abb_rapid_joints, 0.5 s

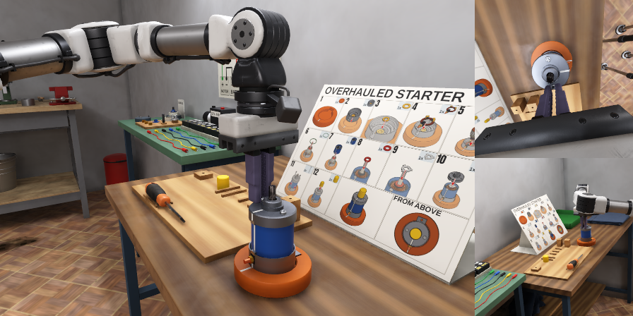R joints -17 100 89 108 80 88 15, 618 -292 122, 0 -1 -100, -96 28 0, 8. Torso joints 607. Camera 241 -568 298, 74 63 -25, 64 -77 -2
MoveAbsJ [-17.0,100.1,88.8,108.0,80.1,87.6,15.3], vmax, fine, tool0;
g_MoveTo 8.0;
Set_torso [607.5];

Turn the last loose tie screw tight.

MoveAbsJ [-16.7,98.4,87.8,107.3,81.4,89.1,49.2], vmax, fine, tool0;
g_MoveTo 23.0;
